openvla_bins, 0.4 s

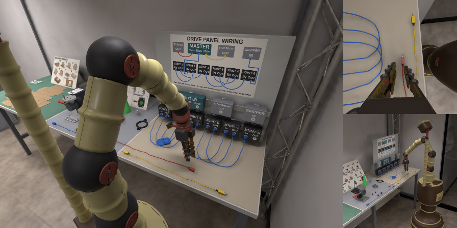R 89 208 880, 19 87 45, -51 48 -72, 24. Base. Camera 736, -3 -84 -54

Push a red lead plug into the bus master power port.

129 150 132 127 133 132 46 128 128 128
